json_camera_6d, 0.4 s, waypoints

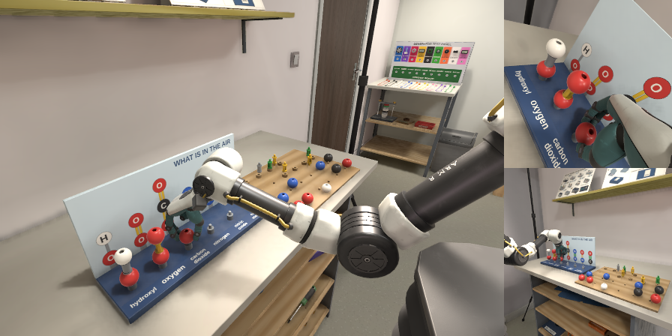R -163 169 670, 2 89 46, -98 -8 18, 29, tips 14 25 124, 24 69 125, 6 69 125, -10 42 56, -22 41 51. Base. Camera 520, -2 -89 -46
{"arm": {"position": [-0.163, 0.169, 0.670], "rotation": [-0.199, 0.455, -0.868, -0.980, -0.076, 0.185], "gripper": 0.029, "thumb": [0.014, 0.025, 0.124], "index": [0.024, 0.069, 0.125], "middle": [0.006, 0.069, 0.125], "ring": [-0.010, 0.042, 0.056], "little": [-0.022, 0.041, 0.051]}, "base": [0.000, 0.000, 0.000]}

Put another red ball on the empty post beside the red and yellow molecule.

{"arm": {"position": [-0.163, 0.177, 0.675], "rotation": [-0.199, 0.455, -0.868, -0.980, -0.076, 0.185], "gripper": 0.014, "thumb": [0.018, 0.054, 0.114], "index": [0.021, 0.053, 0.120], "middle": [0.006, 0.055, 0.119], "ring": [-0.010, 0.042, 0.056], "little": [-0.021, 0.041, 0.051]}, "base": [0.000, 0.000, 0.000]}
